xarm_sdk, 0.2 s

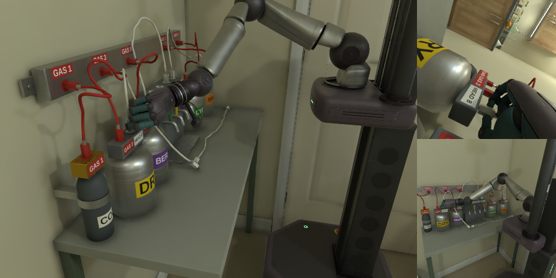R 624 440 227, 91 33 -25, -34 94 1, 1, tips 17 37 105, 18 61 107, 6 46 63, -10 44 56, -22 42 51. Base. Camera 251 1084 508, 22 -88 -41, -97 -24 0
arm.set_servo_cartesian([623.7, 440.4, 226.6, 178.8, 75.4, -161.3])
arm.set_gripper_position(9)
arm.move_thumb(17.0, 37.2, 104.6)
arm.move_index(18.1, 61.0, 106.9)
arm.move_middle(6.4, 45.6, 62.6)
arm.move_ring(-9.8, 43.7, 55.9)
arm.move_little(-22.2, 41.7, 50.8)
base.move(0.0, 0.0, 0.0)

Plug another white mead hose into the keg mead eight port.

arm.set_servo_cartesian([624.6, 436.8, 215.3, 180.7, 74.9, -159.4])
arm.set_gripper_position(0)
arm.move_thumb(21.6, 61.3, 87.4)
arm.move_index(23.9, 35.3, 88.9)
arm.move_middle(6.4, 45.6, 62.7)
arm.move_ring(-9.9, 43.7, 55.8)
arm.move_little(-21.9, 41.7, 50.9)
